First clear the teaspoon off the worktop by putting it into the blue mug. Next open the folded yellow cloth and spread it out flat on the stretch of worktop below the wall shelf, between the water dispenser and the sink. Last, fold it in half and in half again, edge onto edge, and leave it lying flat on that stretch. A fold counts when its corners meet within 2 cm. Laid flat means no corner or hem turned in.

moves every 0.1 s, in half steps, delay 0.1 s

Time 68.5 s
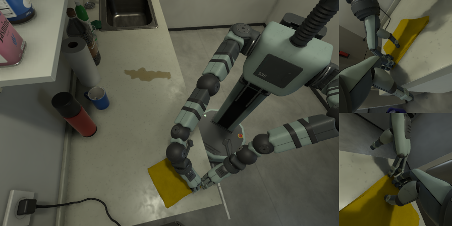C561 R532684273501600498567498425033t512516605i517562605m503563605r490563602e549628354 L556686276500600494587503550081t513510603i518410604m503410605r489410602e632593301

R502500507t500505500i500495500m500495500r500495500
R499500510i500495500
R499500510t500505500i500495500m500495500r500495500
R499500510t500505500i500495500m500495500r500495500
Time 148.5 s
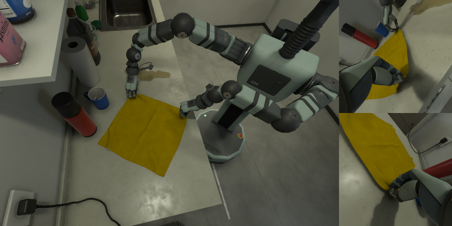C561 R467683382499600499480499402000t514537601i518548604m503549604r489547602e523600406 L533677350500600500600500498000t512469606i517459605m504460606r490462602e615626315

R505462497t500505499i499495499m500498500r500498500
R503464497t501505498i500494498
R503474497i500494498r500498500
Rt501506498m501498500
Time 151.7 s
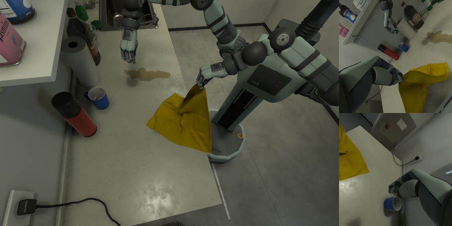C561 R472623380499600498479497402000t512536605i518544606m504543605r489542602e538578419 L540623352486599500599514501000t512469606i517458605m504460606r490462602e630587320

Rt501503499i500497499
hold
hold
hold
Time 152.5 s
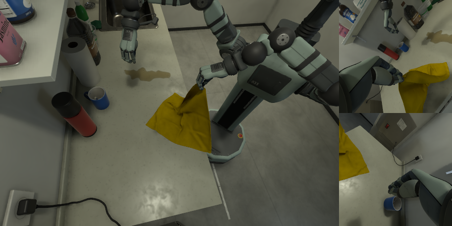C561 R472623380499600498479497402000t512535605i518542606m504542605r489542602e538578419 L540623352486599500599514501000t512469606i517458605m504460606r490462602e630587320

hold
Rt500503499i500499500
hold
hold
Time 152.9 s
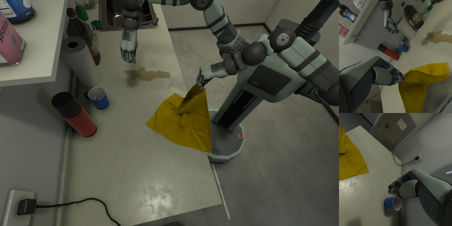C561 R472623380499600498479497402000t512535605i518543606m504542605r489542602e538578419 L540623352486599500599514501000t512469606i517458605m504460606r490462602e630587320

Rt501504499i499497499
hold
hold
hold
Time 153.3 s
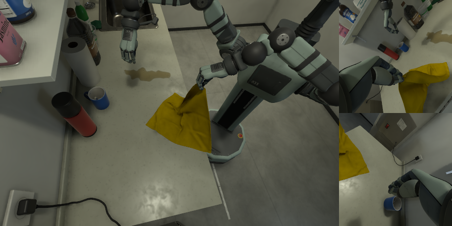C561 R472623380499600498479497402000t512536605i518543606m504542605r489542602e538578419 L540623352486599500599514501000t512469606i517458605m504460606r490462602e630587320

hold
hold
hold
hold
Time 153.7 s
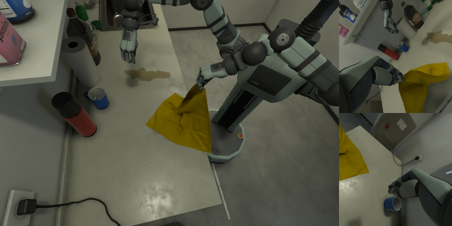C561 R472623380499600498479497402000t512536605i518543606m504542605r489542602e538578419 L540623352486599500599514501000t512469606i517458605m504460606r490462602e630587320

hold
hold
hold
hold
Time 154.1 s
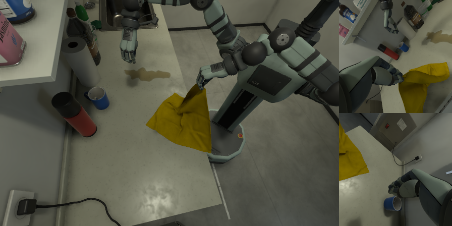C561 R472623380499600498479497402000t512536605i518543606m504542605r489542602e538578419 L540623352486599500599514501000t512469606i517458605m504460606r490462602e630587320

hold
hold
hold
hold
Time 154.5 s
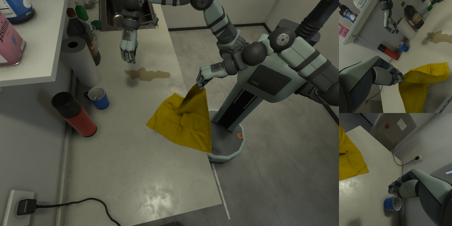C561 R472623380499600498479497402000t512536605i518543606m504542605r489542602e538578419 L540623352486599500599514501000t512469606i517458605m504460606r490462602e630587320

hold
hold
hold
hold
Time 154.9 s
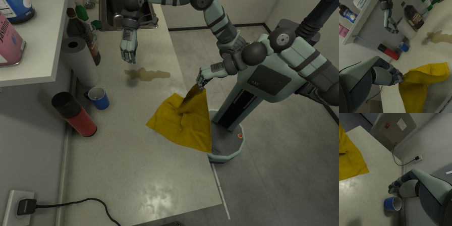C561 R472623380499600498479497402000t512536605i518543606m504542605r489542602e538578419 L540623352486599500599514501000t512469606i517458605m504460606r490462602e630587320

hold
hold
hold
hold
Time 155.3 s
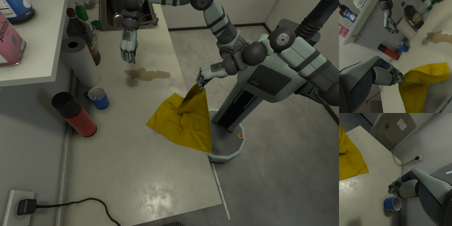C561 R472623380499600498479497402000t512536605i518543606m504542605r489542602e538578419 L540623352486599500599514501000t512469606i517458605m504460606r490462602e630587320

hold
hold
hold
hold
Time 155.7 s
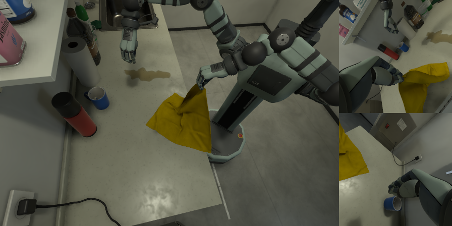C561 R472623380499600498479497402000t512536605i518543606m504542605r489542602e538578419 L540623352486599500599514501000t512469606i517458605m504460606r490462602e630587320

hold
Ri500498499
hold
Ri500497499
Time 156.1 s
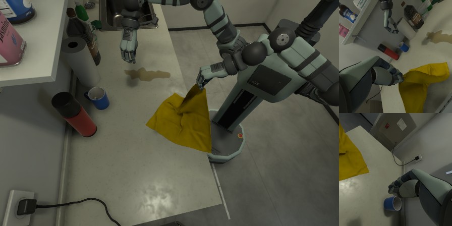C561 R472623380499600498479497402000t512536605i518543606m504542605r489542602e538578419 L540623352486599500599514501000t512469606i517458605m504460606r490462602e630587320

Rt500504498m500498499
hold
hold
Rt501505499i499496499 L498486491499500504500
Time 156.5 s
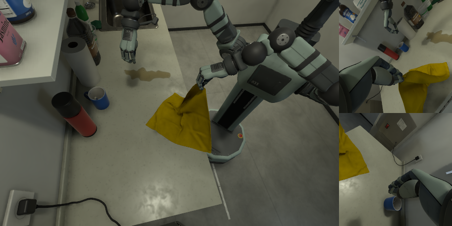C561 R472623380499600498479497402000t512536604i518543606m503542605r489542602e538578419 L540623352486599500599514501000t512469606i517458605m504460606r490462602e630587320

L492472483500498508500
L489466479499498510500
Rt501503499i500498499m500499500 L489466479499498510500
L489468479499498510500
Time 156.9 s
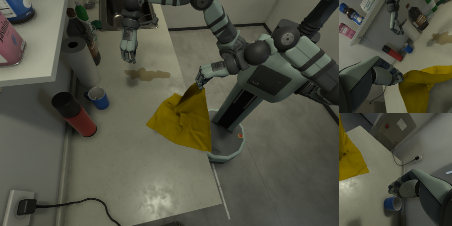C561 R472623380499600498479497402000t512536605i518543606m503542605r489542602e538578419 L538618349481598499598519502000t512469606i517458605m504460606r490462602e631586320

Rt501502499 L488468481499498510500
L490468481499498510500
L490466481499498510500
Rt501504499 L489466479499498510500
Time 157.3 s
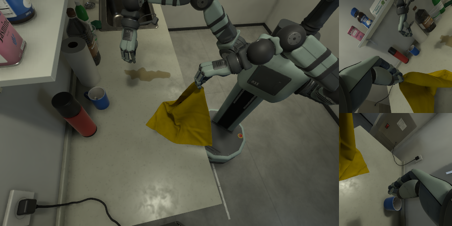C561 R472623380499600498479497402000t512534605i518541605m503542605r489542602e538578419 L534611344474596499596526503000t512469606i517458605m504460606r490462602e632585320

L489468479499498510500
L489468479499498510500
Ri500501500 L491468479499498510500
L490468481499498510500
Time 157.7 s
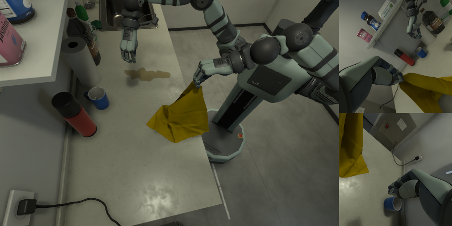C561 R472623380499600498479497402000t512534605i518541605m503542605r489542602e538578419 L531605339467594498594533504000t512469606i517458605m504460606r490462602e633584320

Rt500504499 L492470483500498508500
L496480491
L500492498500500502500
hold
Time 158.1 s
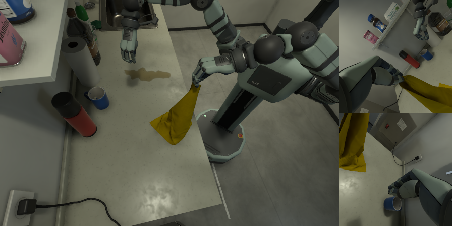C561 R472623380499600498479497402000t511534605i518541605m503542605r489542602e538578419 L528600336463593498593537505000t512469606i517458605m504460606r490462602e633583321

Rt501503498
hold
hold
Rt501506498i500500499m500499499
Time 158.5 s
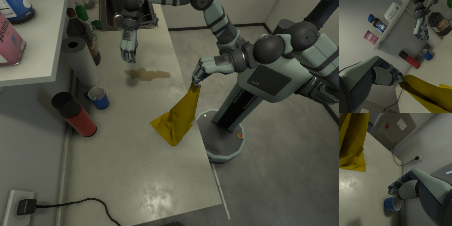C561 R472623380499600498479497402000t511534604i518541605m503542605r489542602e538578419 L528600336463593498593537505000t512469606i517458605m504460606r490462602e633583321

hold
hold
hold
hold
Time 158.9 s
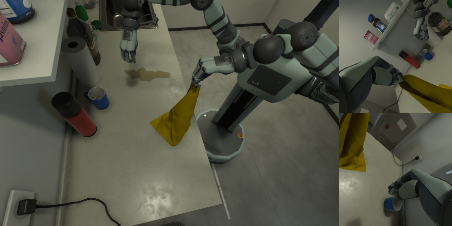C561 R472623380499600498479497402000t511535604i518541605m503541605r489542602e538578419 L528600337463593498593537505000t512469606i517458605m504460606r490462602e633583321

Rt501505499
Ri501500500
hold
Rt500504498i500501500m500499500
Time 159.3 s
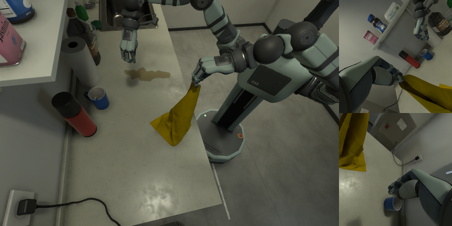C561 R472623380499600498479497402000t511535604i518541605m503541605r489542602e538578419 L528600336463593498593537505000t512469606i517458605m504460606r490462602e633583321

Rt500503499i500501500
hold
Rt501504499
hold
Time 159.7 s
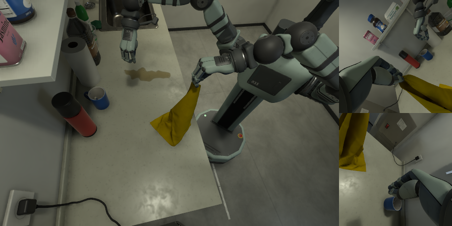C561 R472623380499600498479497402000t511534604i518541605m503541605r489542602e538578419 L528600336463593498593537505000t512469606i517458605m504460606r490462602e633583321

Rt500503499
hold
hold
hold
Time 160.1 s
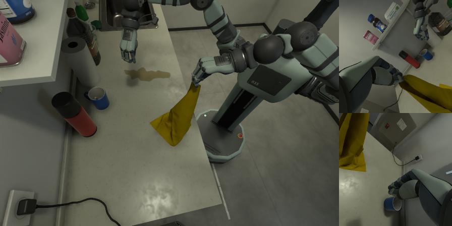C561 R472623380499600498479497402000t511534604i518541605m503541605r489542602e538578419 L528600337463593498593537505000t512469606i517458605m504460606r490462602e633583321

Rt501504499
hold
hold
hold
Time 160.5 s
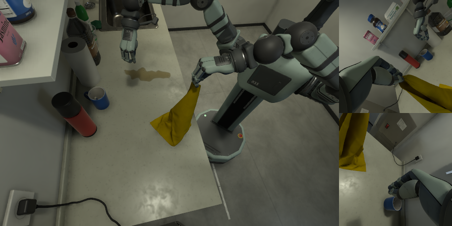C561 R472623380499600498479497402000t511535604i518541605m503541605r489542602e538578419 L528600337463593498593537505000t512469606i517458605m504460606r490462602e633583321

hold
hold
hold
hold
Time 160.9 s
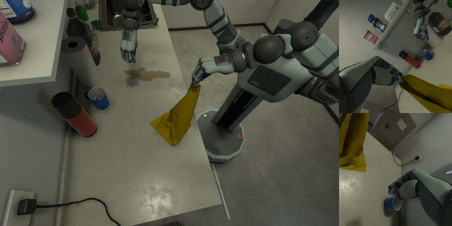C561 R472623380499600498479497402000t511535604i518541605m503541605r489542602e538578419 L528600337463593498593537505000t512469606i517458605m504460606r490462602e633583321

hold
Rt500503499
hold
hold
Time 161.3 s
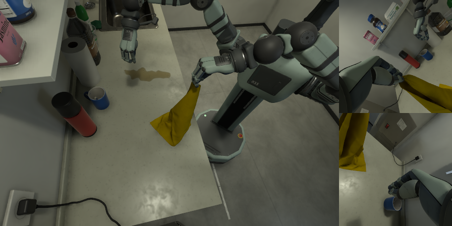C561 R472623380499600498479497402000t511535604i519541605m503541605r489542602e538578419 L528600337463593498593537505000t512469606i517458605m504460606r490462602e633583321

hold
hold
hold
hold
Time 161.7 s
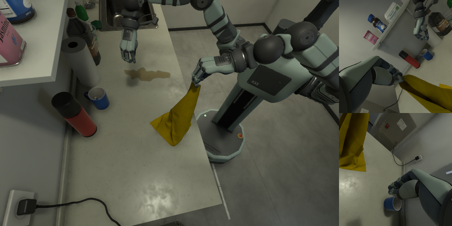C561 R472623380499600498479497402000t511534604i518541605m503541605r489542602e538578419 L528600337463593498593537505000t512469606i517458605m504460606r490462602e633583321

hold
Rt501504499
hold
hold
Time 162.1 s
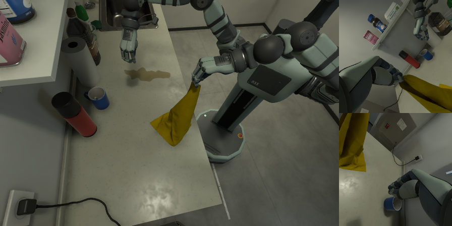C561 R472623380499600498479497402000t511535604i519541605m503541605r489542602e538578419 L528600337463593498593537505000t512469606i517458605m504460606r490462602e633583321

hold
hold
hold
hold
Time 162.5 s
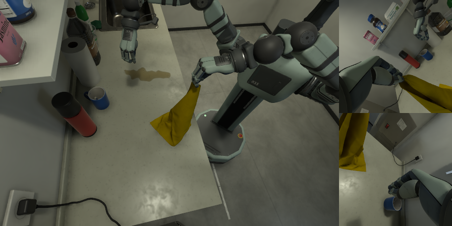C561 R472623380499600498479497402000t511535604i519541605m503541605r489542602e538578419 L528600337463593498593537505000t512469606i517458605m504460606r490462602e633583321

hold
hold
hold
hold
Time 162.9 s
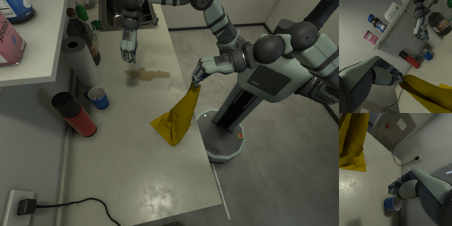C561 R472623380499600498479497402000t511535604i519542605m503541605r489542602e538578419 L528600337463593498593537505000t512469606i517458605m504460606r490462602e633583321

hold
hold
hold
hold
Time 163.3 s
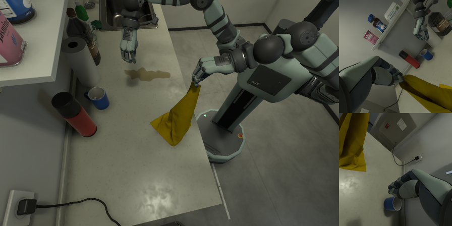C561 R472623380499600498479497402000t511535604i519542605m503541605r489542602e538578419 L528600337463593498593537505000t512469606i517458605m504460606r490462602e633583321

hold
hold
hold
hold
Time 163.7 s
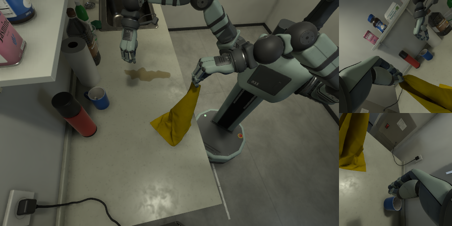C561 R472623380499600498479497402000t511535604i519542605m503541605r489542602e538578419 L528600337463593498593537505000t512469606i517458605m504460606r490462602e633583321

hold
Ri499499500
hold
Rt501504499
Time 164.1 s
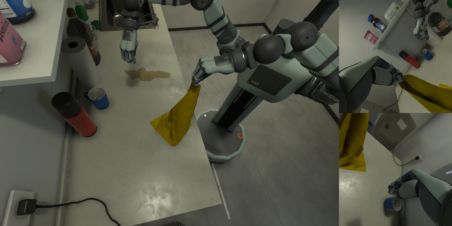C561 R472623380499600498479497402000t512535604i519542606m503541605r489542602e538578419 L528600337463593498593537505000t512469606i517458605m504460606r490462602e633583321

Rt501505499i500498499
hold
hold
hold
